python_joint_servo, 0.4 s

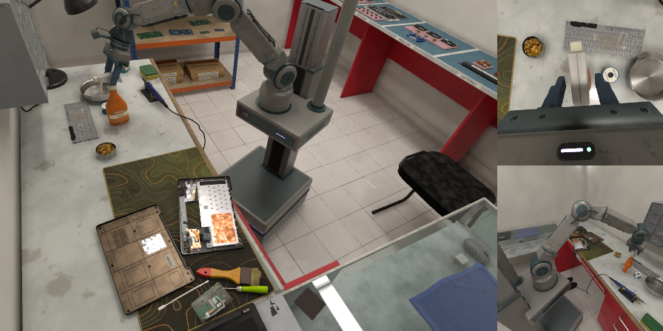R joints 22 38 -31 79 -137 -52 -57, 598 -398 963, 43 -7 -90, -16 -99 0, 47. Torso joints 434. Base. Camera 1114 617 1615, -59 -39 -71, -64 76 12
arm.servo_j([0.377, 0.670, -0.539, 1.377, -2.391, -0.904, -0.990])
arm.gripper.move(0.047)
torso.move(0.434)
base.move(0.000, 0.000, 0.000)

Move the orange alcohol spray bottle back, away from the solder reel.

arm.servo_j([0.381, 0.681, -0.533, 1.373, -2.385, -0.900, -1.000])
